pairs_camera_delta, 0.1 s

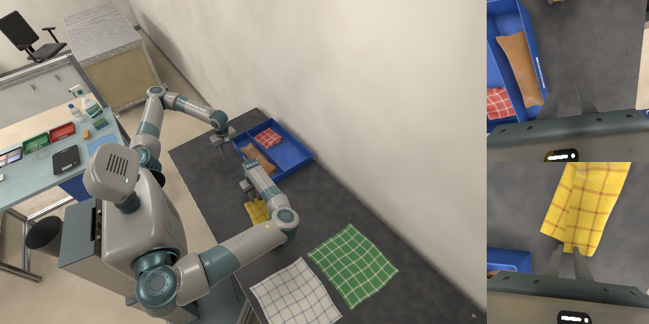R 61 191 1315, 10 65 75, -86 44 -27, 26. L -81 -37 1375, 14 63 77, -85 47 -23, 39. Base. Camera 1150, -13 -63 -77

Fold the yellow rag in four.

R: position x=-2 y=+3 z=+1 rotation rx=+0.3 ry=+0.1 rz=-0.1 grip=-5 | L: position x=+0 y=+0 z=+0 | base forward=+0 left=+0 turn_left=+0.0
